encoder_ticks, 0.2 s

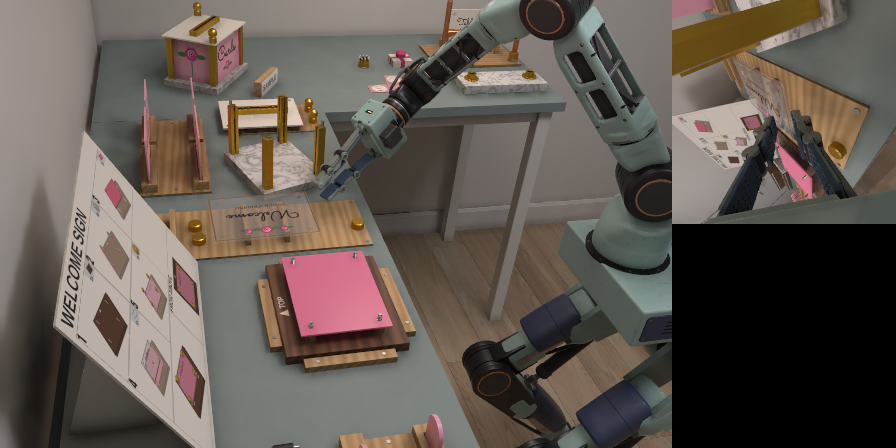R joints 22 34 -31 110 -92 -73 -34, 554 -214 64, 74 43 -51, -53 -9 -84, 24. Torso joints 187. Base. Camera 823 893 761, -21 -80 -57, -97 21 6
2296,2435,1692,3300,1003,1220,1658,24,187,0,0,2048

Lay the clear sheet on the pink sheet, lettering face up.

2331,2489,1727,3275,1046,1165,1638,24,187,0,0,2048
